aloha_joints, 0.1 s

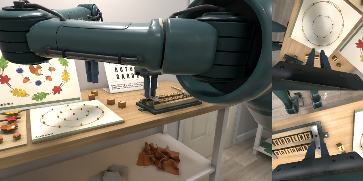R joints 89 -4 -83 83 -91 98 85, 393 107 60, 0 -1 -100, -3 100 -1, 17. L joints 94 58 -78 97 -85 104 -31, 464 302 119, -1 -2 -100, 95 30 -1, 18. Torso joints 277. Base. Camera -133 480 234, 83 -49 -25, -51 -86 2
[1.635, 1.005, -1.355, 1.700, -1.478, 1.824, -0.547, 0.16, 1.561, -0.069, -1.445, 1.450, -1.591, 1.702, 1.490, 0.15, 0.277, 0.000, 0.000, 0.000]

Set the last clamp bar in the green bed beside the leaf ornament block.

[1.635, 1.005, -1.355, 1.700, -1.478, 1.824, -0.547, 0.16, 1.553, -0.068, -1.453, 1.452, -1.598, 1.694, 1.490, 0.00, 0.277, 0.000, 0.000, 0.000]
